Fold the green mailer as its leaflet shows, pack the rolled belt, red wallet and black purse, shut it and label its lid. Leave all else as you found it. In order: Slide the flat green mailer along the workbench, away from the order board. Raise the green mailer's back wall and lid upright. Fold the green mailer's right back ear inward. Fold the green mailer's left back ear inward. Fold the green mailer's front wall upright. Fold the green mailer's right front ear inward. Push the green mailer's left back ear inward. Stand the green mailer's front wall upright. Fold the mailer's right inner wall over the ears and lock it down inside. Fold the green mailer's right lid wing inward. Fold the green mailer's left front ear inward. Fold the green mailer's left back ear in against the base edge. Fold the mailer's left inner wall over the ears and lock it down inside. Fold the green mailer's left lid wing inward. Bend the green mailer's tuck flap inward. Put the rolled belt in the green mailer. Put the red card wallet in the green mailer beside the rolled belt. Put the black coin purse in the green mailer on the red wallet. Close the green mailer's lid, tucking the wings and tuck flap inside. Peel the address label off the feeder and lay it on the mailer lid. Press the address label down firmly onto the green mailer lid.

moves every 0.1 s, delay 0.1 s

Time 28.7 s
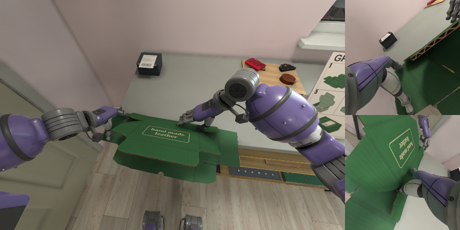C555 R533610317529596495406529519061t522575604i519648590m504654601r482645597e593572269 L442617323501600505471505404096t512515620i524394624m507393625r490460566e379548251 E505555

Ri508493510m501499502 Lt509502500
Rt499489508i513495508m503498503 Lm499496501
R501505498t501488507i513492510m505497503
R501497497t501488507i512489512m505497503 Lt509501500
R501488497t501497502i512486514m502498501
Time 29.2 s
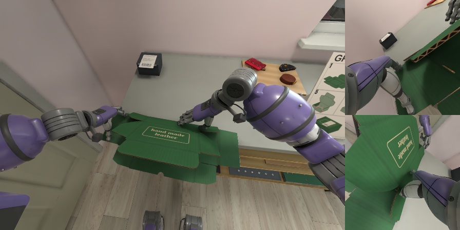C555 R532609316530595494407531520072t520563612i523646593m506652604r482645597e593572269 L442617323501600506471506405096t514517620i524394624m507393625r490460566e379548251 E505555

R500481495t502509495i511486513m498501498 Lm498497500
R499479494499498498500t502514492i512489509m497502498 Lm497497500
R499484496499498501500t502513491i508499500m497502498
R498490501500498505500t501509493i502510490 Lm497499501
R498497505500498507500t501505495i491514487
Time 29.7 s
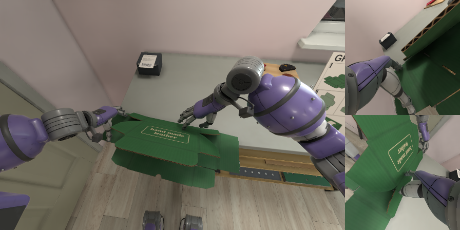C555 R532600314530595494407531518056t523572607i535633606m505653602r482645597e594569271 L442617323501600505470505405096t515517620i524394624m507391625r490460566e379548251 E505555

R498501508500499508500t500503497i488513485 Lm497500501
R499504509500499509500i487509487 Lm497501501
R499504509501499509500i488505490
R499504510501498509500t500499501i494500499 Lm497502501
R499503511500498509500t499493507i503495508
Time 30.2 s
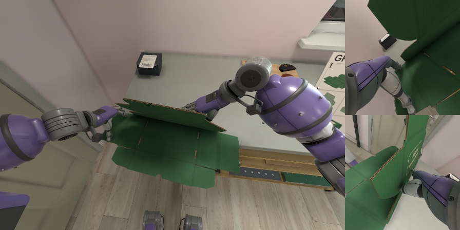C555 R531601318515599496403515516060t523576603i517650586m504653602r482645597e595571268 L442617323501600505470505405096t515517620i524394624m507391625r490460566e379548251 E505555

R500504516499498509500t498490508i508494510 Lm497503502
R502504520498498509500t498490508i508495508
R503505522498498509500t498489508i508496506 Lm497504502
R504507522498499508500t500501500i509495505
R503508519498500508500t501506496i509496503 Lm497505502
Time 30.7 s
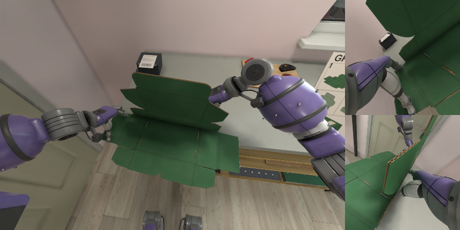C555 R531603327498600493401499512070t521564613i527644597m504653602r482645597e592572270 L442617323501600506470506405096t515518620i524394624m506391625r490460566e379548251 E505555

R503509517497500507500t502509493i507500498
R503508513498500506500t502508493i499502497
R503508510499501505500t501506493i494503497 Lt506499501m498506502
R503508509499501504500t501504495i493502499
R505509509500500504500t501503497
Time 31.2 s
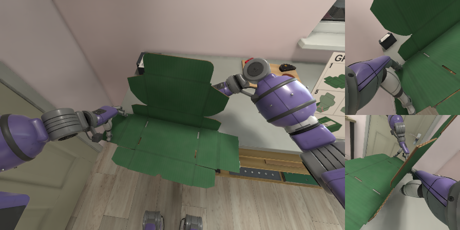C555 R532607334486598489402487513058t523575604i529643597m504653602r482645597e589573272 L442617323501600506470506405096t515518619i524394624m506392625r490460566e379548251 E505555

R506508508502500504500t501502498 Lm498507502
R506508507502501503500t500501500
R506508509502501503500t499499502 Lt506498501
R505507512502500502500 Lm498507502
R504504517502500501500t499498502 Lm498508502
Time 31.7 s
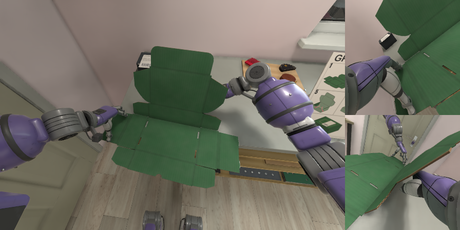C555 R535611338479597492403480514057t524576603i527644596m504653602r482645597e587574273 L442617324501600506470506405096t515518619i524394624m506392625r490460566e379549251 E505555

R503501519t499498502 Lt505498501
R501500513500500500500
Rt500499500 Lt504498501m498508502
R500501501
Lm498509502
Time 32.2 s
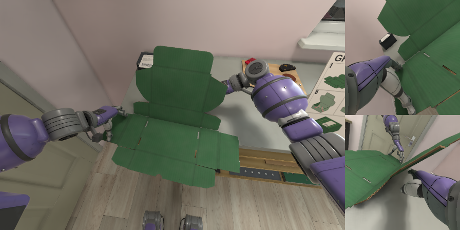C555 R536611344478597493403479513059t523574605i527644596m504653602r482645597e584572277 L442617324501600506470506405096t515518619i524394624m506392625r490460566e379549251 E505555

R503501501t500501499 Lt504498501
R513500499 Lm498509503
R526500498 Lt503498501
R538501496 Lm498510503
R545501495e519490493
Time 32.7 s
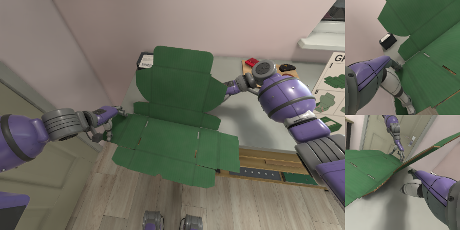C555 R547611343478597493403479513058t523575604i527644596m504653602r482645597e588571275 L442617324502600506470506405096t514518619i524394624m506392625r490460566e379549251 E505555

R547501495t500500501
R545501492500503499500
R537503482500508499500t500499501
R528504472501513498500 Lm498511502
R517504468501515497500
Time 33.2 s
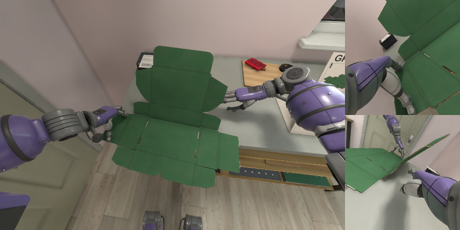C555 R568612335479598496405481524059t523575605i527644596m504653602r482645597e601569262 L442617324502600506470507405096t514518619i524394624m506393625r490460566e379549250 E505555

R510504468501516497500
R508505468501517498500
R508505467501517498500
R508505467501516498500
R508505467501516498500e521474453
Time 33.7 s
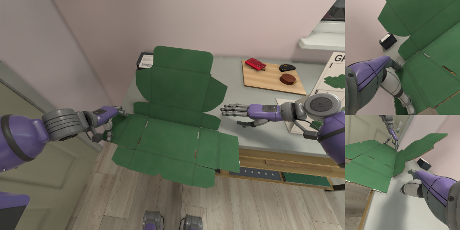C555 R573615318484599504416484551059t523574605i527644596m504653602r482645597e614566234 L442617324502600506470506405096t514518619i524394624m506393625r490460566e379549251 E505555

R508505467501516498500 Lm498512502
R505504467501516497500
R497503468501517498500
R484500470501516499500e506472475 Lm498512503
R468497475501513500500e495502475
